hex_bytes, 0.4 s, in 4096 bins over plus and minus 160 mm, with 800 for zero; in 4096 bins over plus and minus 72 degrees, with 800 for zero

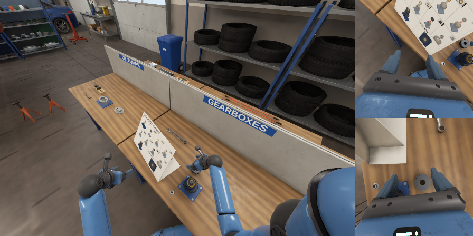R 104 819 397, -40 83 40, 71 0 70, 85. L -280 672 277, 10 82 56, 98 0 -18, 68. Base. Camera 947, 0 71 70, 100 0 0

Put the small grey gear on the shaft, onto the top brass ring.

5FF8E69958067D77F3172800800800800800800481800800800
